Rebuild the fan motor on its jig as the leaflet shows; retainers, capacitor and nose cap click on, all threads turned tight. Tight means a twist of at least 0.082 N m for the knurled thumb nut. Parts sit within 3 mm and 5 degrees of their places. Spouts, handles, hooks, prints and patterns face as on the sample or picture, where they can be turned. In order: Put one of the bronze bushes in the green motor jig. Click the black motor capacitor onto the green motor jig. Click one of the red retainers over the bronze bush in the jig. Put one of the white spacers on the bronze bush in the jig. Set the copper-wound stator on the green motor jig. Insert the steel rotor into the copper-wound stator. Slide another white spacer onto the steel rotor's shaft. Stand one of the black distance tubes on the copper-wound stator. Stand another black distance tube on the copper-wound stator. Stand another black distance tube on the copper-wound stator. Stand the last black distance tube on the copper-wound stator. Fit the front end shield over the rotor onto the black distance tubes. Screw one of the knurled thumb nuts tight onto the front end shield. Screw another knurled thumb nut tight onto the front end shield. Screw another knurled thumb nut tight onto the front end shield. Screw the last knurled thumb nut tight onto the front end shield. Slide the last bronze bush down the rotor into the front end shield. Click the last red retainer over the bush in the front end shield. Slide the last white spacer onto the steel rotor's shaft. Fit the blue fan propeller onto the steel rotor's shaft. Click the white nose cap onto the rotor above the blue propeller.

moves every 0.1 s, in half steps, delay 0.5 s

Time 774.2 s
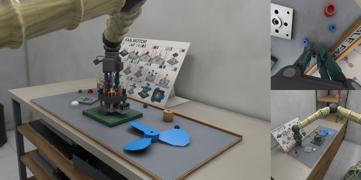C514 R476568518500600500538500592012e496474405

hold
hold
R500500498
hold
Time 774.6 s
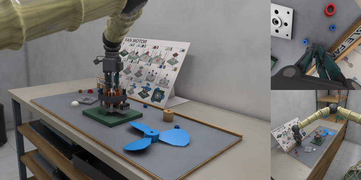C514 R476568518500600500538500592011e497474405

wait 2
R501488492
R502470477500498500500
R502448455500494500500
R503434437500490500500
R503426426498490500500e539446432
R503424422498490500500e540450426
